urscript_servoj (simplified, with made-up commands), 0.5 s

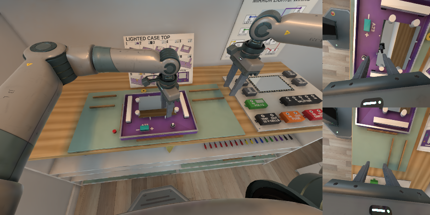R joints 118 65 -115 115 -80 85 -41, 518 -396 171, 0 0 -100, 100 -5 0, 50. L joints 91 5 -95 100 90 -85 20, 505 -97 84, 0 0 -100, 97 25 0, 50. Torso joints 655. Base. Camera 131 -14 575, 63 -10 -77, -15 -99 0
right: servoj([2.0537, 1.1381, -2.0123, 2.0022, -1.3932, 1.4894, -0.7069])
right: rq_move(154)
left: servoj([1.5809, 0.0825, -1.6505, 1.7443, 1.5660, -1.4903, 0.3451])
left: rq_move(156)
set_torso([0.655])
set_base([0.000, 0.000, 0.0000])

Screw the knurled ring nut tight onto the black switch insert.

right: servoj([2.0544, 1.1393, -2.0122, 2.0024, -1.3930, 1.4900, -0.7078])
left: servoj([1.5682, 0.1570, -1.6396, 1.4564, 1.5735, -1.4973, 0.6430])
